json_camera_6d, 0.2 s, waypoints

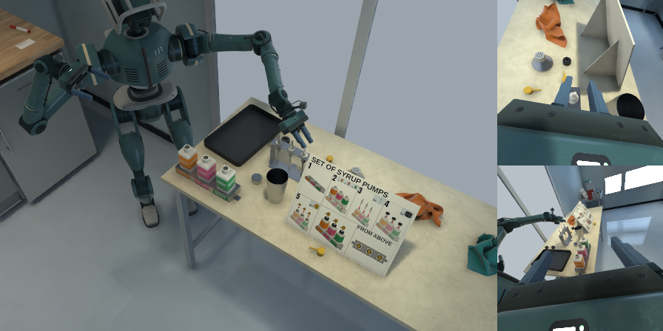R -542 -284 1572, 92 39 -3, -32 72 -62, 110. L 228 -90 1715, 55 83 8, -71 51 -48, 30. Base. Camera 1420, 1 -67 -74
{"right": {"position": [-0.542, -0.284, 1.572], "rotation": [0.218, -0.580, -0.785, -0.320, 0.717, -0.619], "gripper": 0.110}, "left": {"position": [0.228, -0.090, 1.715], "rotation": [0.443, -0.203, -0.873, -0.710, 0.515, -0.481], "gripper": 0.030}, "base": [0.000, 0.000, 0.000]}

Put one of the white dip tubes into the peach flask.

{"right": {"position": [-0.542, -0.284, 1.572], "rotation": [0.217, -0.580, -0.785, -0.320, 0.717, -0.619], "gripper": 0.110}, "left": {"position": [0.228, -0.082, 1.729], "rotation": [0.441, -0.204, -0.874, -0.704, 0.525, -0.478], "gripper": 0.030}, "base": [0.000, 0.000, 0.000]}
